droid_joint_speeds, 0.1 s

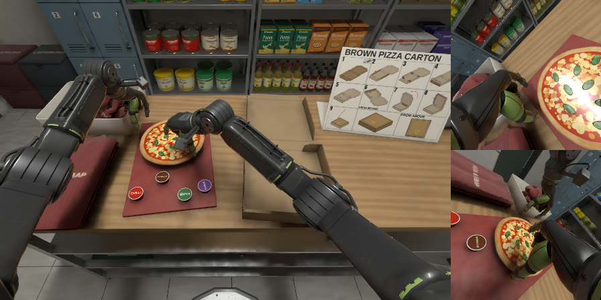R joints 51 -1 -51 75 40 -59 -1, 554 147 96, 13 18 -97, 58 78 23, 72, tips 15 -12 123, 15 105 123, 6 44 74, -10 40 66, -21 39 60. L joints 65 25 -36 47 44 -74 -1, 673 302 91, -17 2 -98, -98 11 17, 42, tips 19 -7 125, 22 -84 125, 7 -44 74, -10 -41 66, -21 -39 60. Torso joints 431. Base. Head 0 49. Camera 103 2 577, 66 0 -75, 0 -100 0

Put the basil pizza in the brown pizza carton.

[-0.12, -0.01, -0.05, -0.11, -0.09, 0.18, -0.03, 0.25, 0.000, 0.000, 0.000, 0.000, 0.000, 0.000, 0.000, 0.000, 0.000, 0.000, 0.000, 0.000, 0.000, 0.000, 0.000, -0.12, -0.04, 0.00, -0.10, -0.03, 0.18, -0.04, 0.57, 0.000, 0.000, 0.000, 0.000, 0.000, 0.000, 0.000, 0.000, 0.000, 0.000, 0.000, 0.000, 0.000, 0.000, 0.000, 0.000, 0.000, 0.000, 0.00, 0.00, 0.00]
